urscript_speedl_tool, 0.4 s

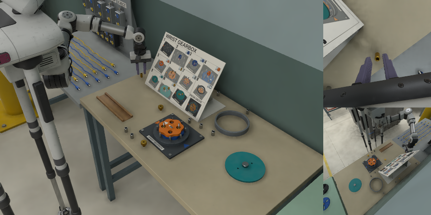R -128 963 1560, 0 100 0, -99 0 -15, 26. Base. Camera 998, -1 62 79, 100 2 0

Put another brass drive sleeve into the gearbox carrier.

speedl(in_tool([0.001, 0.000, 0.007, 0.00, 0.00, 0.00]), a=5)
rq_move(255)
set_base([0.000, 0.000, 0.000])
